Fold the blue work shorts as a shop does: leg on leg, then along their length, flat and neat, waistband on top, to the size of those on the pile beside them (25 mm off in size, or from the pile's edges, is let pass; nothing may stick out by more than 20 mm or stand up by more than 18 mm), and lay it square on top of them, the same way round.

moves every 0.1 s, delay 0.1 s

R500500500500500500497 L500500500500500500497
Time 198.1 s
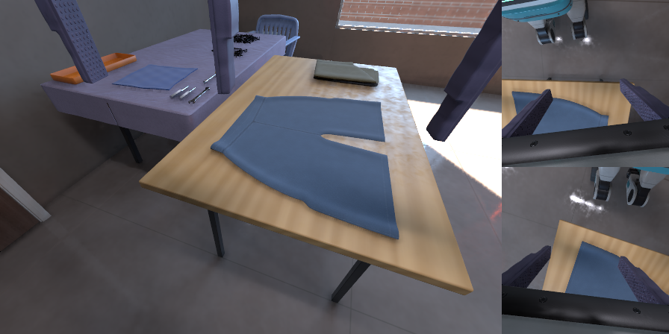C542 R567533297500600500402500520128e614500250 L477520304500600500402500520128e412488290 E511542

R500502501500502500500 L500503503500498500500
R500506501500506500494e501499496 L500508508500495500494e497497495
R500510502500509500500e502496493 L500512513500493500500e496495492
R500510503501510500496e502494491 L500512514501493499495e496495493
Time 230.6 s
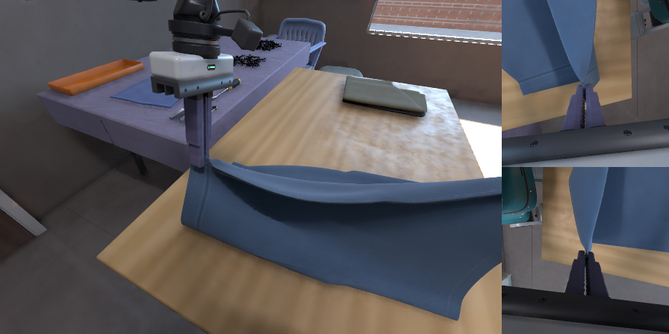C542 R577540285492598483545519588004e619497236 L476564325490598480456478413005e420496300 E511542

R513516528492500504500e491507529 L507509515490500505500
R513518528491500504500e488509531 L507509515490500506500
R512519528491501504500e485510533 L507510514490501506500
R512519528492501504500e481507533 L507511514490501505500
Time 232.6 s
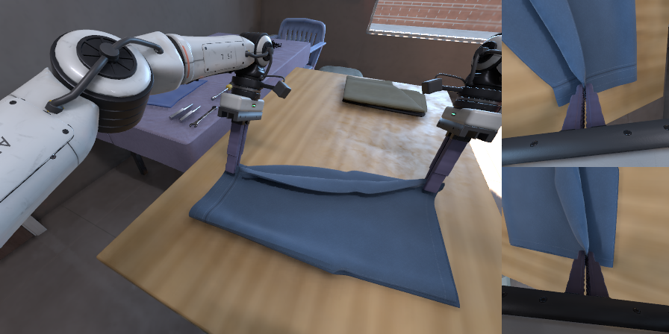C542 R599590331484594469543535583004e597524278 L488591347480590462459457420004e459523311 E511542

R500500500501500500500
hold
hold
hold
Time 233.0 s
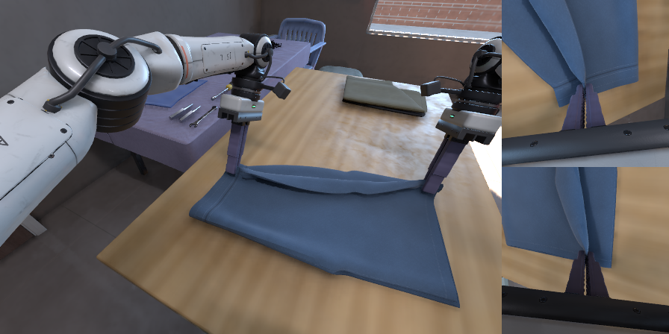C542 R599591332484594470543534584004e598524278 L488591347481591462459458419004e459523311 E511542

hold
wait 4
R501499501502500499500 L500500501502500499514
R501499502504500498513 L500500502505500498500
R502499502505500497500 L500498502507500497500
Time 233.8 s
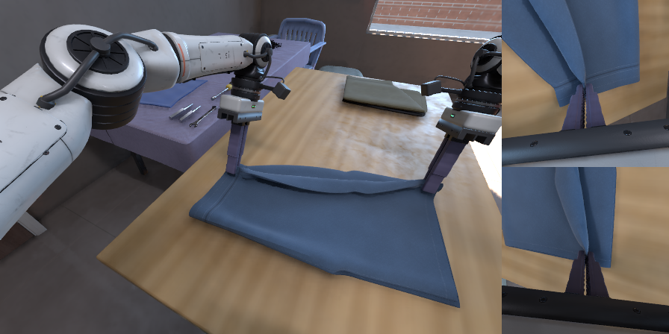C542 R599591332485595472543532584004e599523277 L488591348481592464458460419004e457522311 E511542

R502500503506500497526 L501498503507500496526
R502499503507500496500 L502499504508500495500
R501499503507500496510 L502499503509500495521
R502499504507500497500 L502498503509500495500
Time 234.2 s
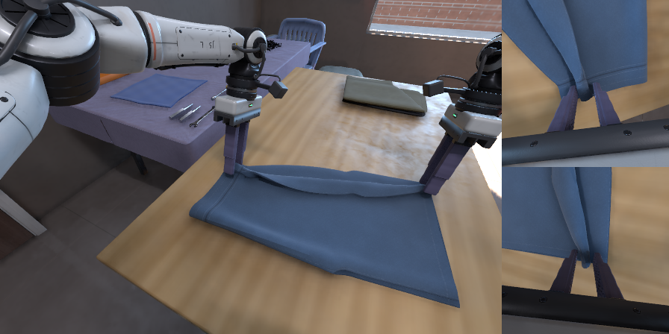C542 R600590333491598481545521587040e604518272 L489590349487596476456473415040e448515311 E511542

R502499505507500497509 L502499504508500495509
R502500504507500496500 L502500505507500496500
R502499504507500497506 L502499505507500496507
R502499504506500498500 L502499504506500497500
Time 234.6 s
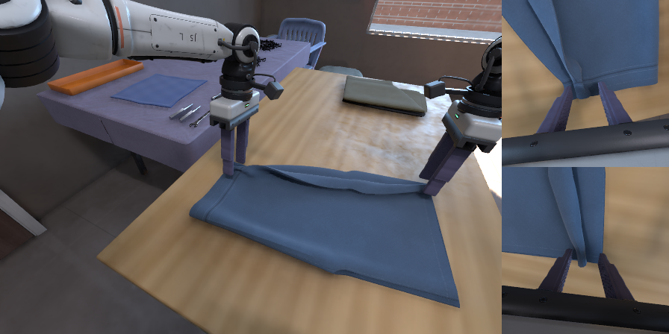C542 R601590335496599490545511588050e608515267 L490590350493599486455485412050e440509309 E511542

R501500504504500498500 L502499503505500497500
R500500502502500499500
hold
R500500500
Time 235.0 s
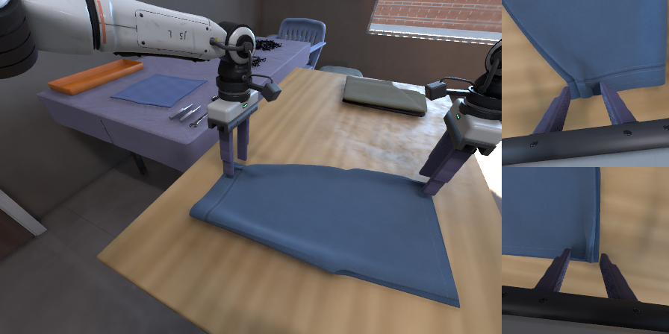C542 R601590336498600497546504589056e610513265 L490590352497600494454493411057e436507308 E511542

hold
hold
R501501501501500499500 L500502501501499500500
R501503503502500499500 L499503503503499499500
R502504504502500499500 L498503505504500498500
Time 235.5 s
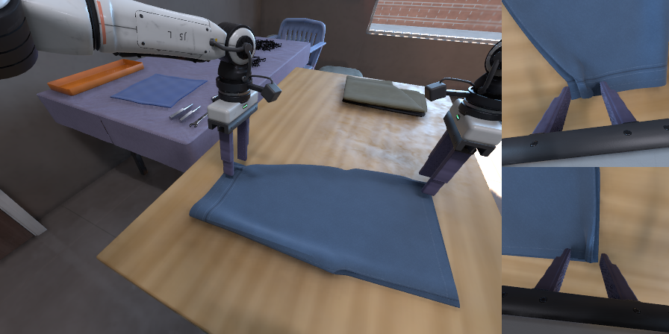C542 R601590337499600497546503589056e610513264 L490590352497600494455494411057e436507308 E511542

R502504505503500499500 L499503506504501498500
R502504506503500498500 L500504506504500498500e491504501
R503503506503500498500 L500504506504500498500e490505501
R502503506502500499500 L501503507503500498500
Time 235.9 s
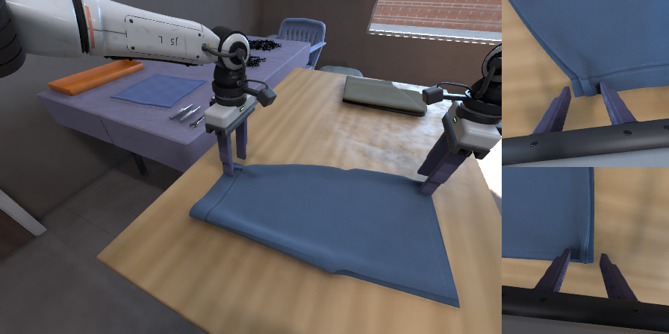C542 R602592339501600502546498589056e611514264 L490592355501600501455501411057e433507308 E511542

R503502507 L502502507502500499500
R503502508501500500500 L503502508
R503502508502500499500 L503502509501500499500
R504501508 L503502509
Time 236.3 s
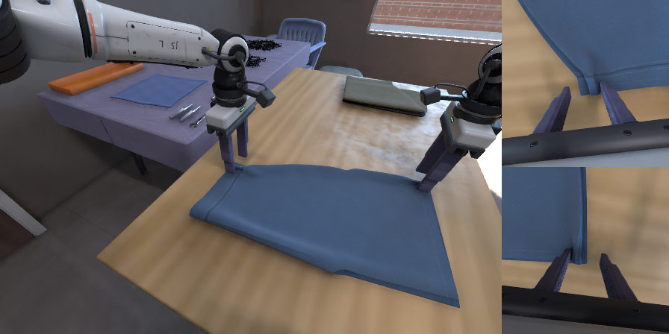C542 R604593342502600504546496589056e610515266 L491593358502600504454504411057e432508309 E511542

R504500508 L504501508501500500500
R503501508501500500500 L504501507501500500500
R503501508 L504501507
R503500507501500499500 L504500507501500499500
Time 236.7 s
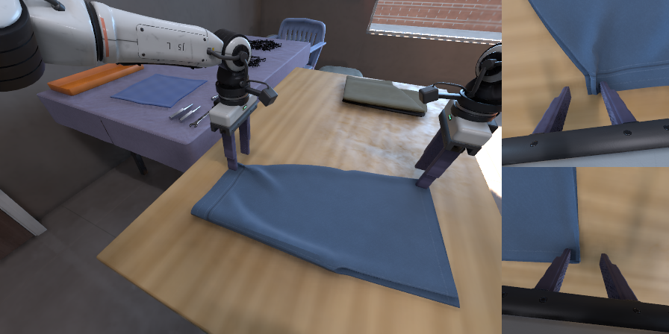C542 R605593345503600505546494589056e608516268 L492593361502600505454505411057e435510310 E511542

R503500505 L504500506
R502500503 L502500503501500500500
hold
hold
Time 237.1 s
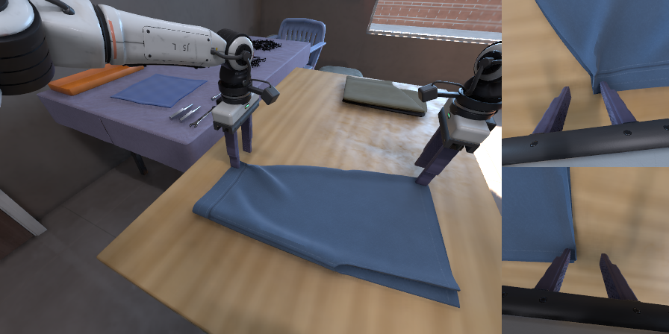C542 R606593348503600506546493589056e607517269 L493593363503600506454506411057e437511310 E511542

hold
R500495500 L500495500
R500489499 L500490500
R499483498 L499484499
R498480498 L499481498
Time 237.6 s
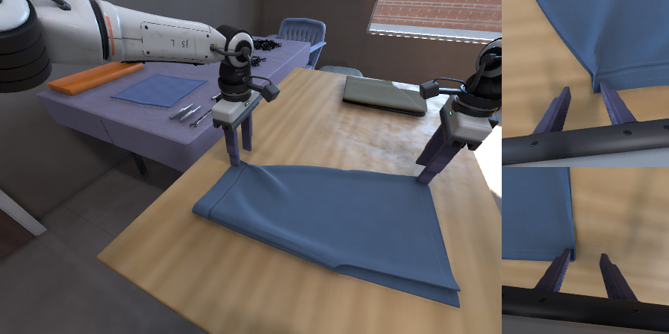C542 R606591348503600506546493589056e607516269 L493591363503600506454507411057e436510310 E511542

R497478497 L500478496
R495477496 L501477495
R494478495 L502478494
R495481495 L502481495
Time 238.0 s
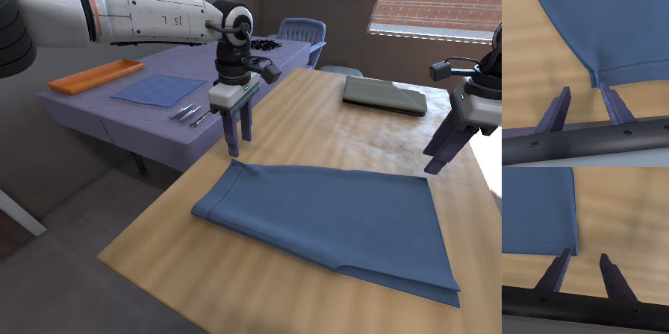C542 R605582346503600506546493589056e607512267 L493582362503600506455507411057e435506308 E511542

R497490497 L501490497
L500497499
L500500500
hold
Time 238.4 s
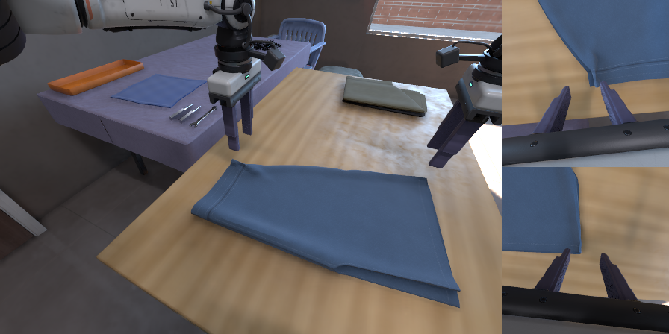C542 R603577345503600506546493589056e607509266 L494577360503600506455507411057e435504307 E511542

R500500500 L500501499500500500489
L498504497
L495507495499500501479
L495508494498500501500
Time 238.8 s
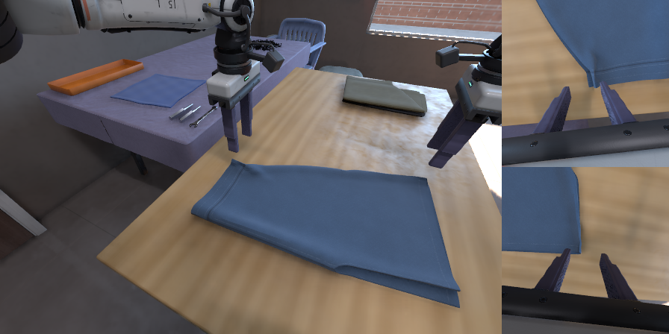C542 R603577345503600506546493589056e607509266 L493578359503600506455507411046e435504307 E511542

L495509494498500501489
L496509495
L496508496499500500490
L497508496498500501500
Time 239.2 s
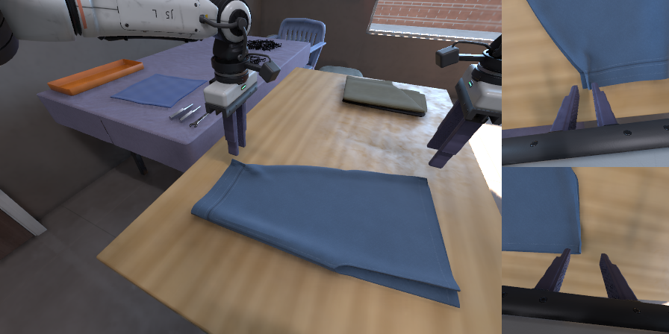C542 R603577345503600506546493589056e607509266 L491581357502600504454504411025e433505307 E511542

L497508497498500501492
L498507497498500501500
L498507498498500501495e502500500
L500507499
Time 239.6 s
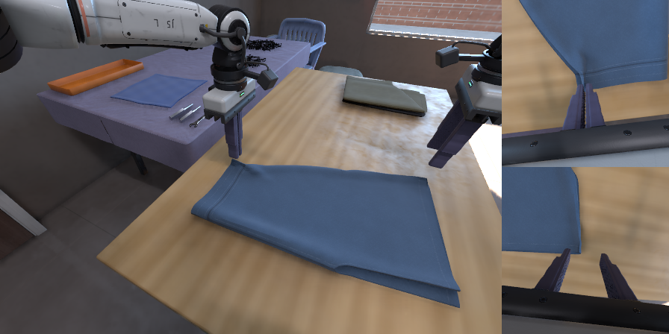C542 R603577345503600506546493589056e607509266 L490585356500600501454501411000e432506308 E511542

L501507500
L500507500
L500506500
L500506501
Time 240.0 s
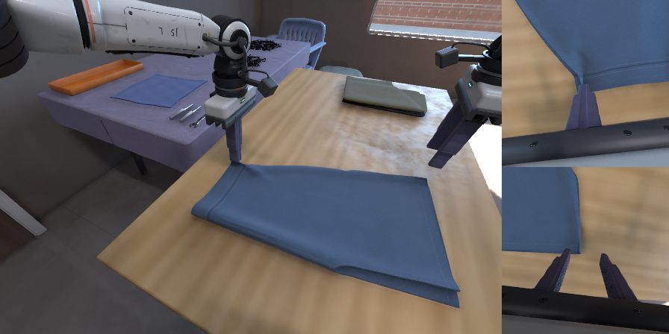C542 R603577345503600506546493589056e607509266 L490588356500600500454500411000e433507308 E511542

L501506503
L502507504
L502507504
L502507504
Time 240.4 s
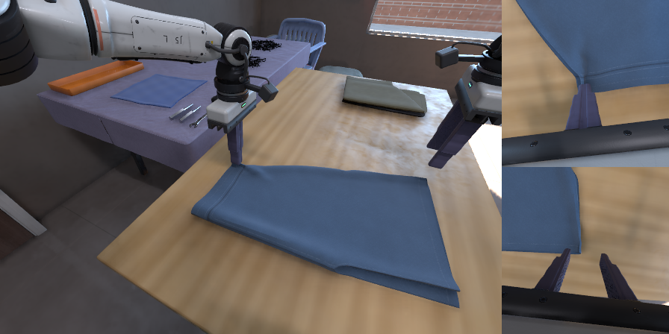C542 R603577345503600506546493589056e607509266 L491591357500600500454500411000e434509309 E511542

L502507503
L501508502
L500508501
L500507500
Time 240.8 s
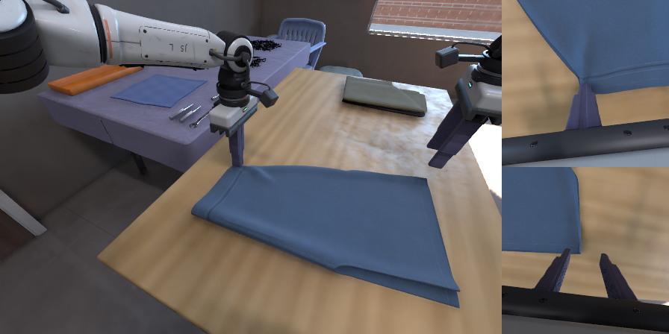C542 R603577345503600506546493589056e607509266 L491594358500600500454500411000e435511310 E511542

L500507500
hold
L500505500
hold
hold
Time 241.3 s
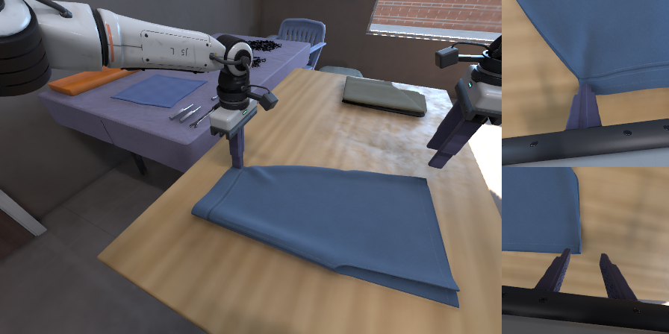C542 R603577345503600506546493589056e607509266 L491595358500600500454500411000e435512311 E511542

R499500501500502500500 L500499500500499500500
R497499500500503500500 L501493500500497500514
R495499500499503501500 L501488499500496500508
R495499500499504501503 L501483499500496500510
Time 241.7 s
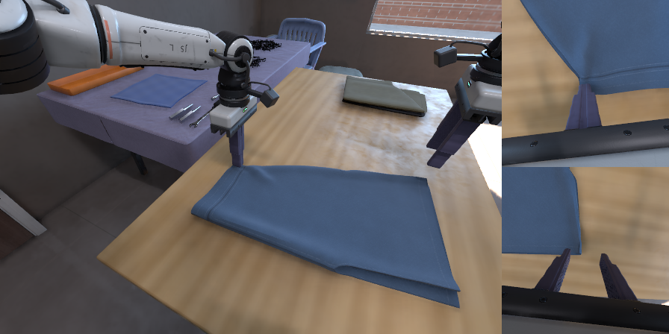C542 R602577345503600506548493587056e607509266 L491593358500600500457500410000e435511310 E511542

R494499500500505501500 L501484500500495500500
R493499500500506500504 L500486499500494500500
R491500500500508500500 L501488497500492500506
R489500500499511501500 L502490496500488500513
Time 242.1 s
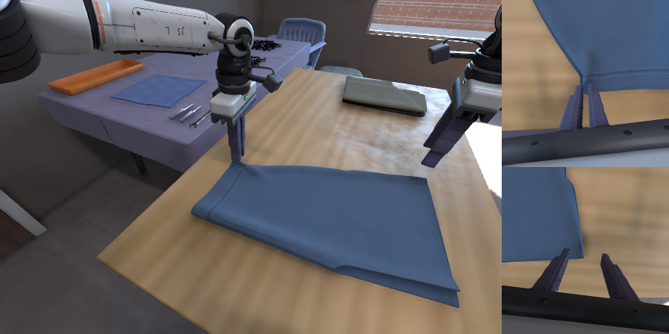C542 R600576345503600505554494584060e606509267 L492587358500600500463500407010e435508309 E511542

R487500500499513501500 L505492492500486500500
R484501500500515501504 L507493488500485500507e503488494
R482501501500516501500 L508493484500484500500
R482501501500516501500 L510493481500483500509
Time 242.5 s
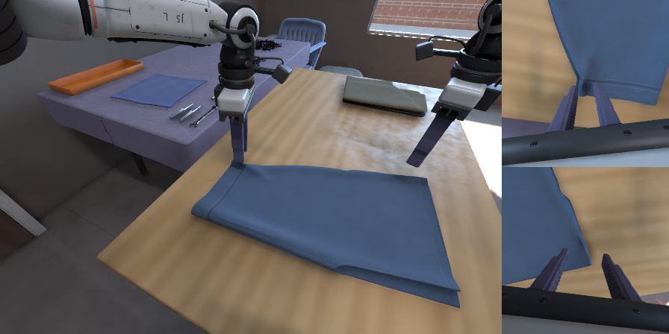C542 R593576345502600504572496569064e604507268 L494583353500600500486500401030e436503307 E511542

R479501501500516501500e490494505 L512494478499483500500
R478501501500516501504e489493505 L514494475499483500508
R477502501499517501500 L515495473500482500500
R477503502499517501500 L515497473500482500508
